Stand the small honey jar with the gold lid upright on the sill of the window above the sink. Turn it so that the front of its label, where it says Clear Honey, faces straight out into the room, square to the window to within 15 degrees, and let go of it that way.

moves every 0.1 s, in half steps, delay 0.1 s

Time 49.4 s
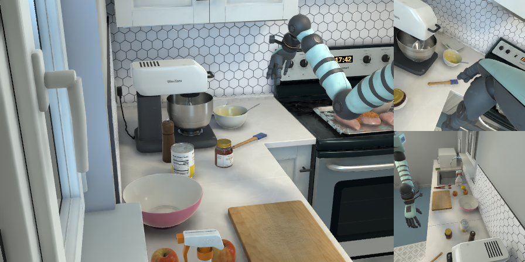C523 R564633682481597488489510599093t515492624i525598627m505602625r484602622l461600604e613632605

R442590487500512524500
R444590493506510520500
R444592493510506518500
R446592493512504518500
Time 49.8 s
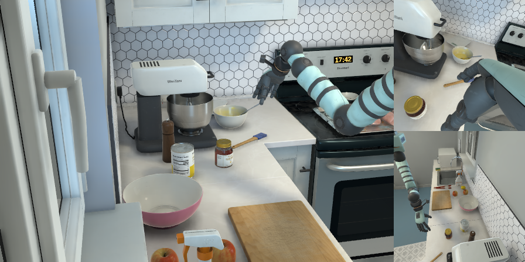C523 R551652679463592489496510599094t515491624i525598627m505603625r484602622l461600604e612641595

R450594487512502518500
R450592483510502520500
R460584481506500520500
R468570482504498520500
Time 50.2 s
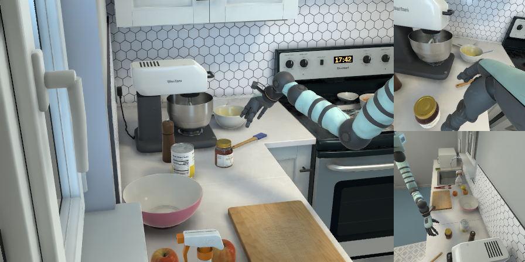C523 R539672677450587497498502600094t515491624i525598627m505603625r484602622l461600604e614648586

R480544488504496514500
R488522494502498508500
R494508498
hold
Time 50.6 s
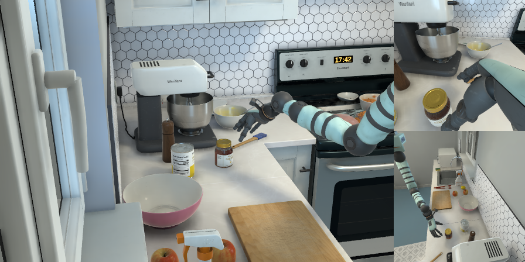C523 R534683675442581498496500600094t515491624i525598627m505603625r484602622l461600604e616651582

hold
hold
R498504500
R494510500
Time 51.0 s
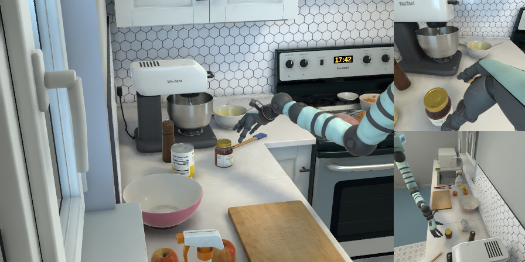C523 R533683674441581498496500600094t515491624i525598627m505603625r484602622l461600604e616651582

R482524500
R472538500
R464548497
R462552497
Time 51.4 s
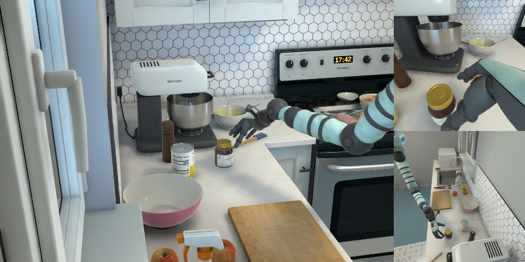C523 R529690674441581498496500600094t515491624i525598627m505603625r484602622l461600604e614650583

R466546498
R472538498t500502500m500498500r500499500l500501500
R478530500t500505500i500501499m500495500r500495500l500499501
R482522500t500508500i500497499m500492500r501492500l501496502
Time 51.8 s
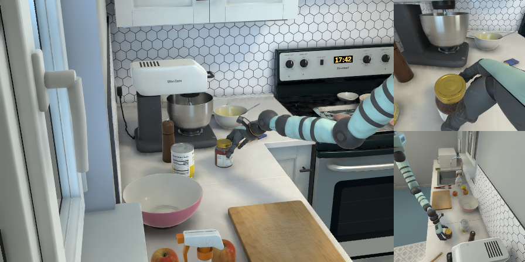C523 R522700674441581498496500600092t515493624i525598627m505602625r484602622l461601604e609646585

R488516500t500510500i500495499m500490500r501489500l502493503
R492510500t500511500m500489500r501489500l502492504
Rt500511500i500495499m500489500r501489500
Rt500505500i499493499m500495500r500495500l501494502
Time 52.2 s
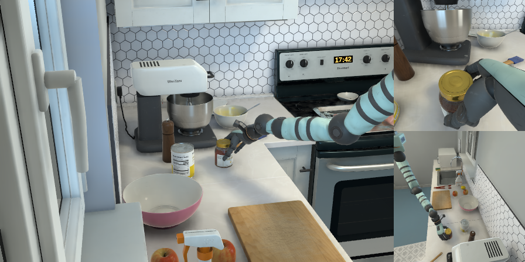C523 R519703674441581498496500600072t515504624i525592626m505590625r485589622l462593608e606643587

Rt500499500i499490500m500495500r500495500l502493501
Rt500508500i500499500m500498500r500499500l501494501
Rt501528497i500492501m500493499
Rt503546490i499484499m500490498
